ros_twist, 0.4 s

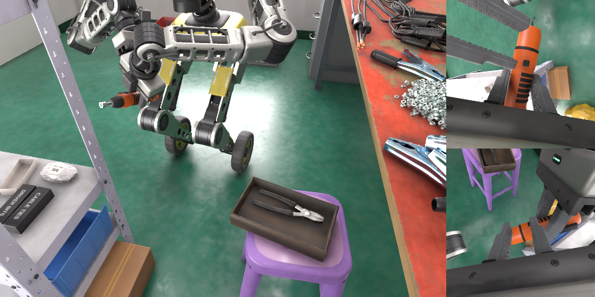R 374 51 704, 42 53 -74, 91 -22 35, 30. L 427 42 672, -21 -49 -85, 29 80 -53, 33. Camera 971 507 1077, -70 -29 -65, -37 93 -1

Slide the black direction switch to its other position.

right_twist: {linear: {x: 0.018, y: 0.014, z: -0.016}, angular: {x: -0.01, y: 0.00, z: 0.00}}
right_gripper: {position: 0.029}
left_twist: {linear: {x: 0.000, y: 0.000, z: 0.000}, angular: {x: 0.00, y: 0.00, z: 0.00}}
left_gripper: {position: 0.000}
